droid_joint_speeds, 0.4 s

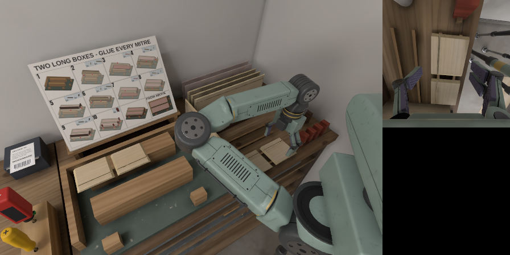R joints 18 107 71 127 65 95 -17, 256 -349 67, 1 1 -100, -75 66 0, 101. Torso joints 599. Base. Camera 445 244 693, 18 -68 -71, -97 -24 -1

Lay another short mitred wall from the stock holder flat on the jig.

[0.09, -0.03, 0.08, 0.01, 0.08, -0.05, 0.09, 0.16, 0.000, 0.000, 0.000, 0.000]
